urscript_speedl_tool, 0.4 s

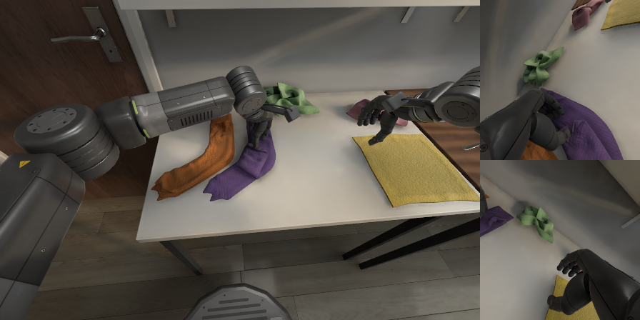R 346 355 378, 0 100 8, -2 -8 100, 52, tips 15 13 124, 21 80 125, 4 80 125, -13 81 122, -28 83 109. L 64 428 411, -6 99 -11, -48 -12 -87, 29, tips 15 -25 124, 21 -68 126, 4 -69 125, -12 -69 121, -28 -71 110. Base. Head -5 42. Camera 467, 1 79 61, 100 -1 0

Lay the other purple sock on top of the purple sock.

speedl(in_tool([0.000, 0.000, 0.000, 0.00, 0.00, 0.00]), a=5) # right
rq_move(117) # right
set_thumb([0.000, 0.000, 0.000]) # right
set_index([0.000, 0.000, 0.000]) # right
set_middle([0.000, 0.000, 0.000]) # right
set_ring([0.000, 0.000, 0.000]) # right
set_little([0.000, 0.000, 0.000]) # right
speedl(in_tool([-0.006, -0.025, -0.003, 0.13, 0.00, 0.00]), a=5) # left
rq_move(178) # left
set_thumb([0.000, 0.000, 0.000]) # left
set_index([0.000, 0.000, 0.000]) # left
set_middle([0.000, 0.000, 0.000]) # left
set_ring([0.000, 0.000, 0.000]) # left
set_little([0.000, 0.000, 0.000]) # left
set_base([0.000, 0.000, 0.000])
set_head([0.00, 0.00])
